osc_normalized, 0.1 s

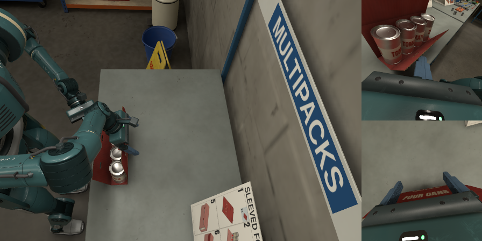R 463 -10 970, 50 2 -87, 2 -100 -1, 104. L 298 64 886, 47 -78 -42, -85 -52 1, 0. Base. Camera 513 -471 1878, 12 50 -86, 99 -8 9

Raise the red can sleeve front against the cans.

[-0.025, -0.001, -0.003, 0.000, 0.000, 0.000, -0.89, 0.037, -0.001, 0.015, -0.050, -0.029, -0.008, 1.00, 0.000, 0.000, 0.000]
